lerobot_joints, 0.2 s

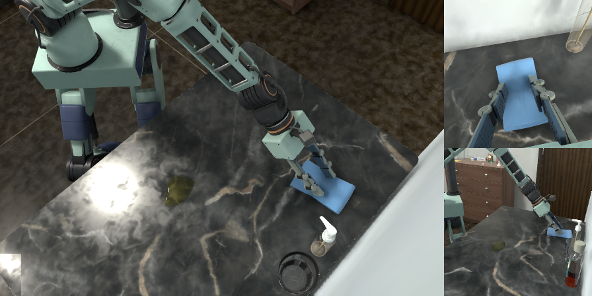R joints -54 47 12 96 -114 14 -66, 383 621 29, 40 55 -73, 81 -59 0, 43. Torso joints 243. Camera 725 428 849, -47 -5 -88, 0 100 -5
{"j1.pos": -54.0, "j2.pos": 47.4, "j3.pos": 12.2, "j4.pos": 95.5, "j5.pos": -113.8, "j6.pos": 13.7, "j7.pos": -65.6, "grip.pos": 31, "t1.pos": 243.1}

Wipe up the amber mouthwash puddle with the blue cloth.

{"j1.pos": -53.4, "j2.pos": 47.0, "j3.pos": 13.3, "j4.pos": 97.2, "j5.pos": -115.3, "j6.pos": 14.7, "j7.pos": -64.3, "grip.pos": 24, "t1.pos": 242.9}
